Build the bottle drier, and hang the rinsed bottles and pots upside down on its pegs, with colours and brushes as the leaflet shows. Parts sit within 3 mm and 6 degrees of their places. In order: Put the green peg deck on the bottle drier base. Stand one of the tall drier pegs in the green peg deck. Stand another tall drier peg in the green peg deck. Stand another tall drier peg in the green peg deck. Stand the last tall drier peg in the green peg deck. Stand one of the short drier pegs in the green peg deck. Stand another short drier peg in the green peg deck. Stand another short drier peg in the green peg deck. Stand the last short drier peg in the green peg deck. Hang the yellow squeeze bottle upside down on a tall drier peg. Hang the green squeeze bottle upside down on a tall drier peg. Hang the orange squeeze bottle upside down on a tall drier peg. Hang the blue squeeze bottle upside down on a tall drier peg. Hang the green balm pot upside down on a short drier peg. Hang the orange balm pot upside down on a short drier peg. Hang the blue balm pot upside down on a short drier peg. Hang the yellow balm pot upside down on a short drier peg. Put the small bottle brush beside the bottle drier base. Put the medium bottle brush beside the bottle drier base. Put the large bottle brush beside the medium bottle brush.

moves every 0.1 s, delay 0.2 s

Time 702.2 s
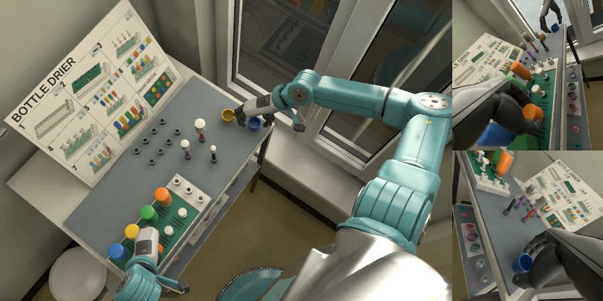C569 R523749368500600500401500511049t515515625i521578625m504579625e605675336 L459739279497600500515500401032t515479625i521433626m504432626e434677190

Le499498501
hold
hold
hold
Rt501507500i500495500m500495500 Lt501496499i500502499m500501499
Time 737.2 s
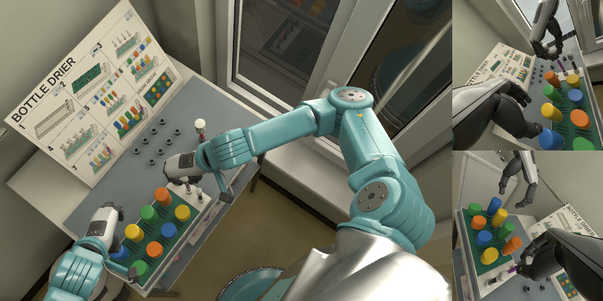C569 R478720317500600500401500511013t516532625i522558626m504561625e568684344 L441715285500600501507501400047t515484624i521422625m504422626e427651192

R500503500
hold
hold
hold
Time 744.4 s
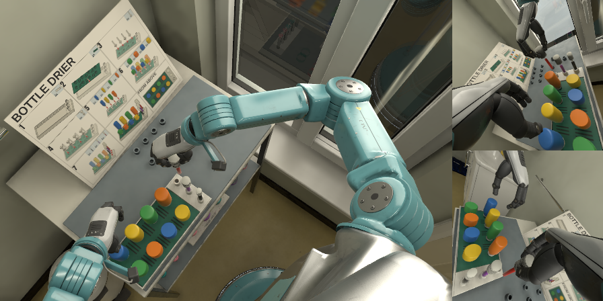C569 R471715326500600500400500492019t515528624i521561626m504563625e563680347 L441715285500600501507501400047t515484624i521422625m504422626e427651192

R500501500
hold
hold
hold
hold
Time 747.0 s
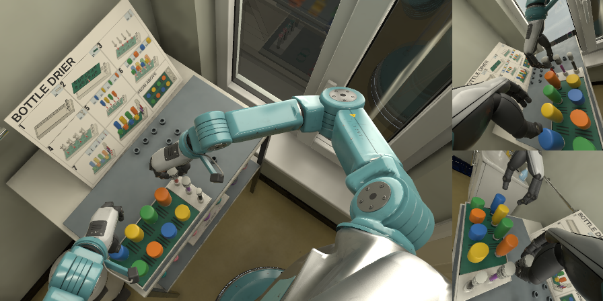C569 R469725323499600500401499490019t516528624i521561626m504562625e563684344 L441715286500600501507501400047t515484624i521422625m504422626e427651192

R500500500500501500500t500501500i500499500m500499500
Rt500499500i500501500m500501500
Rt500498500i500502500m500502500
Rt500498500i500503500m500503500
R500499500t500497500i500503500m500504500 L500500499
R500493500t500493500i500510500m500509500 L497498493499499500500
R501484501t500495500 L492495485499497500500
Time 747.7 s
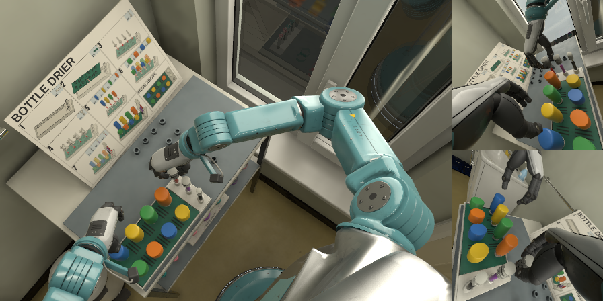C569 R469725323499600500400499491024t516525625i521564626m504565626e563684344 L441715285500600501507501400047t515484624i521422625m504422626e427651192

R506474505500501500500t500498500 L485489473500494500500
R512468511500503499500i500502499 L479486462500492500500
R521469518500505499500t499500500 L476484456500490500500e499488455
R526472523500506500500 L476483455500490500500e502487453
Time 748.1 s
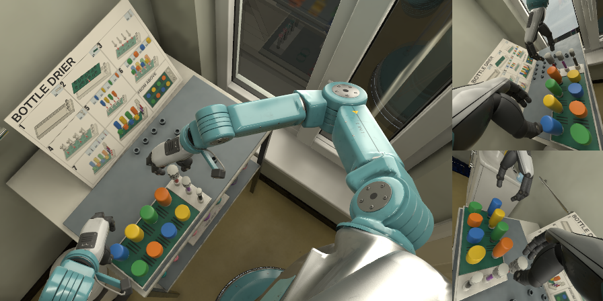C569 R471717325499600499400499492037t516520625i521573626m504573626e563682346 L437712277500600500513500401047t515484624i521422625m504422626e426650185

R528477523500505500500 L477484457500490500500e505490455
R524480520500504499500 L479486461499491500500e506491460
R517486515500503499500e519480505 L484489471499494500500
R510491510 L490493482499496500500
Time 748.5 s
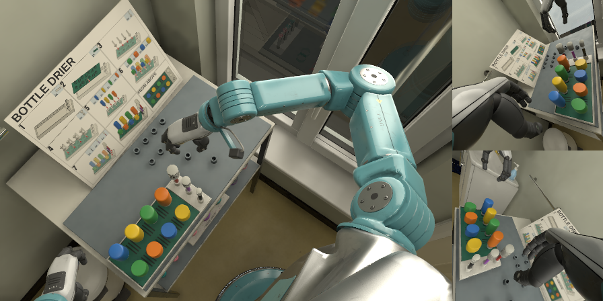C569 R481706333499600500400499499037t515520625i521573625m504573626e573672350 L427705259500600501527501404047t515484624i521422625m504422626e426645166

R505495505500501500500 L496497492
L499500497
hold
hold
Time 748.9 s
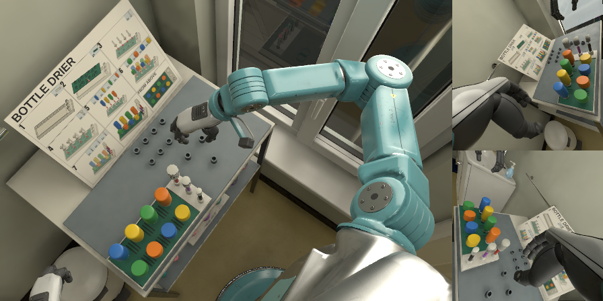C569 R485702337500600500400500502038t515520625i521573625m504573626e579666351 L424703252500600500532500405047t515484624i521422625m504422626e428643157

hold
hold
hold
hold
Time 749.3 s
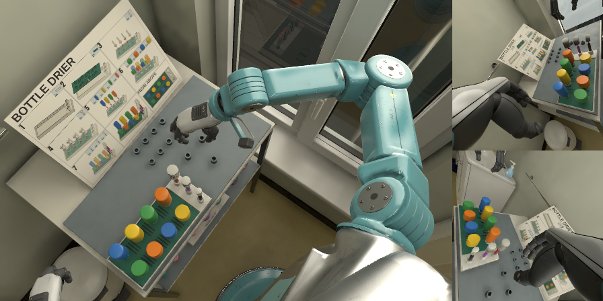C569 R485702337500600500400500502038t515520625i521573625m504573626e579666351 L423702252500600500532500405047t515484624i521422625m504422626e428643157

hold
hold
hold
hold
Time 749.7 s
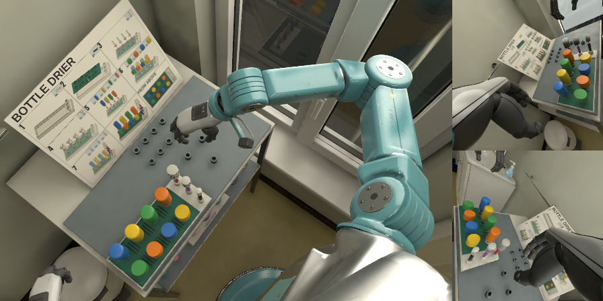C569 R485702337500600500400500502038t515520625i521573625m504573626e579666351 L423702252500600500532500405047t515484624i521422625m504422626e428643157

done
